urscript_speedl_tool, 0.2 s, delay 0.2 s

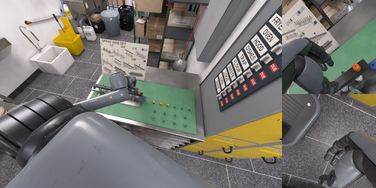R 272 917 -273, -40 62 -67, 31 78 54, 32, tips 17 23 124, 26 71 125, 6 71 124, -15 71 121. L -62 563 410, 0 100 3, -28 3 -96, 35, tips 17 -21 124, 26 -72 125, 6 -73 125, -13 -40 66. Base. Head 31 57. Camera 1619, 0 84 54, 100 0 0

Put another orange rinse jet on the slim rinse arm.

speedl(in_tool([0.000, 0.000, 0.000, 0.00, 0.00, 0.00]), a=5) # right
rq_move(172) # right
set_thumb([0.000, 0.000, 0.000]) # right
set_index([0.000, 0.000, 0.000]) # right
set_middle([0.000, 0.000, 0.000]) # right
set_ring([0.000, 0.000, 0.000]) # right
speedl(in_tool([0.220, -0.021, 0.074, -0.05, -0.02, 0.17]), a=5) # left
rq_move(163) # left
set_thumb([0.000, 0.000, 0.000]) # left
set_index([0.000, 0.000, 0.000]) # left
set_middle([0.000, 0.000, 0.000]) # left
set_ring([0.000, 0.000, 0.000]) # left
set_base([0.000, 0.000, 0.00])
set_head([0.00, 0.00])
